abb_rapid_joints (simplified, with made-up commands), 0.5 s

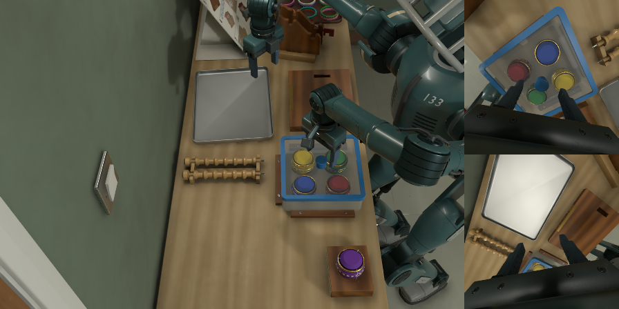R joints 127 66 -103 108 -69 105 -66, 391 -319 211, 1 0 -100, -94 -34 -1, 70. L joints 121 9 -107 103 -61 73 -75, 359 -28 122, 0 0 -100, 34 -94 0, 70. Torso joints 255. Base. Camera 816 716 1209, -17 -60 -78, -92 37 -8
T_ROB_R: MoveAbsJ [127.3,65.9,-103.2,108.3,-69.2,104.7,-66.5], v10, fine, tool0;
T_ROB_R: g_MoveTo 69.6;
T_ROB_L: MoveAbsJ [121.4,9.3,-107.1,103.3,-61.1,73.3,-75.3], v10, fine, tool0;
T_ROB_L: g_MoveTo 69.7;
Set_torso [255.0];
Set_base [0.0,0.0,0.0];

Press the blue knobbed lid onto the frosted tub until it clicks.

T_ROB_L: MoveAbsJ [125.5,10.0,-103.4,99.9,-55.8,79.1,-77.9], v150, fine, tool0;
